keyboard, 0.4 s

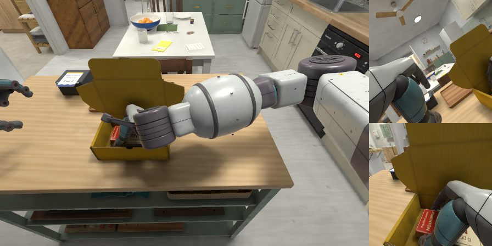R -216 458 389, -60 80 2, 0 -2 100, 43, tips 23 14 153, 21 99 155, 9 56 79. L -439 312 352, 14 82 56, -20 57 -79, 42, tips 21 -15 153, 21 -101 155, 8 -54 93. Base. Camera 514, 0 72 69, 100 0 0

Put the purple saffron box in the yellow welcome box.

R> z8 thumb -1 -5 0 index 0 7 0 middle 0 0 7
